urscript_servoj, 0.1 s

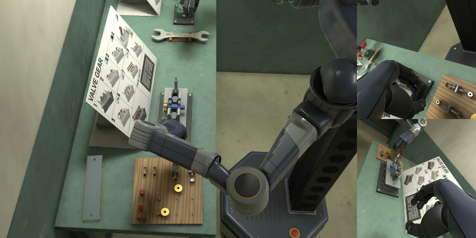R joints 77 55 -54 86 101 -98 -64, 431 -331 223, 12 27 -96, 37 88 29, 32, tips 15 24 124, 24 70 125, 6 70 125, -10 40 66, -21 39 59. L joints 44 78 -93 70 117 -87 -98, 464 182 127, 0 -1 -100, 53 85 -1, 17, tips 15 -31 124, 23 -63 126, 6 -63 125, -10 -40 66, -21 -39 60. Torso joints 666. Base. Camera 417 814 1217, 3 -56 -83, -100 -5 0
servoj([1.3471, 0.9569, -0.9389, 1.5044, 1.7651, -1.7090, -1.1087]) # right
rq_move(171) # right
set_thumb([0.015, 0.024, 0.124]) # right
set_index([0.024, 0.070, 0.125]) # right
set_middle([0.006, 0.070, 0.125]) # right
set_ring([-0.010, 0.040, 0.066]) # right
set_little([-0.021, 0.039, 0.059]) # right
servoj([0.7633, 1.3651, -1.6251, 1.2288, 2.0459, -1.5183, -1.7090]) # left
rq_move(209) # left
set_thumb([0.015, -0.031, 0.124]) # left
set_index([0.023, -0.063, 0.126]) # left
set_middle([0.006, -0.063, 0.125]) # left
set_ring([-0.010, -0.040, 0.066]) # left
set_little([-0.021, -0.039, 0.060]) # left
set_torso([0.666])
set_base([0.000, 0.000, 0.0000])

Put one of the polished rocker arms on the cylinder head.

set_thumb([0.015, 0.023, 0.125]) # right
servoj([0.6444, 1.3378, -1.6575, 1.0957, 2.0011, -1.6318, -1.9615]) # left
rq_move(208) # left
